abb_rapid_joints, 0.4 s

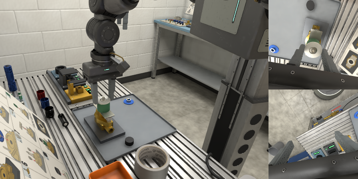R joints -38 139 36 130 -56 20 167, 412 -330 1129, 0 0 -100, 0 100 0, 110. L joints 100 7 -118 81 -65 14 93, 571 95 986, 0 0 -100, 95 31 0, 45. Torso joints 818. Base. Camera 656 652 1325, -28 -83 -48, -96 29 6
T_ROB_R: MoveAbsJ [-37.9,138.9,36.5,130.1,-56.1,19.6,166.9], vmax, fine, tool0;
T_ROB_R: g_MoveTo 110.0;
T_ROB_L: MoveAbsJ [100.3,7.3,-117.6,81.4,-65.2,13.8,92.5], vmax, fine, tool0;
T_ROB_L: g_MoveTo 45.0;
Set_torso [817.5];
Set_base [0.0,0.0,0.0];

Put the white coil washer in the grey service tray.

T_ROB_R: MoveAbsJ [-37.8,138.9,36.5,130.2,-56.2,19.7,167.0], vmax, fine, tool0;
T_ROB_L: MoveAbsJ [106.1,8.5,-116.7,85.3,-66.8,17.7,94.6], vmax, fine, tool0;
T_ROB_L: g_MoveTo 41.5;
Set_base [0.2,0.0,0.0];
